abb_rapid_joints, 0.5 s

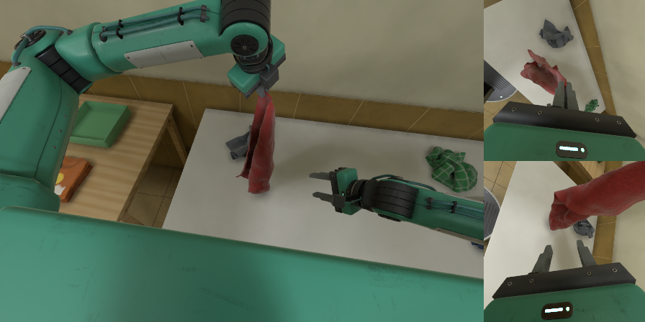R joints 55 68 -92 134 31 -35 -36, 432 -168 1121, 43 55 -72, 68 32 66, 50. L joints 85 27 -74 118 68 -95 136, 541 21 1357, 41 -15 -90, 67 -61 41, 3. Torso joints 915. Base. Head 9 57. Camera 125 9 1692, 53 8 -84, 15 -99 0
T_ROB_R: MoveAbsJ [54.7,67.7,-92.1,134.3,31.0,-35.3,-36.1], vmax, fine, tool0;
T_ROB_R: g_MoveTo 50.2;
T_ROB_L: MoveAbsJ [85.4,26.6,-73.5,117.7,68.1,-95.1,136.4], vmax, fine, tool0;
T_ROB_L: g_MoveTo 2.8;
Set_torso [914.7];
Set_base [0.0,0.0,0.0];
Set_head [8.5,57.3];

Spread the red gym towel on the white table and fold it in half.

T_ROB_R: MoveAbsJ [59.2,66.1,-93.0,130.9,46.9,-32.1,-38.3], vmax, fine, tool0;
T_ROB_L: MoveAbsJ [83.8,30.2,-71.7,117.7,71.7,-89.0,119.4], vmax, fine, tool0;
T_ROB_L: g_MoveTo 3.7;
Set_base [0.0,-0.1,0.0];
Set_head [8.4,57.3];
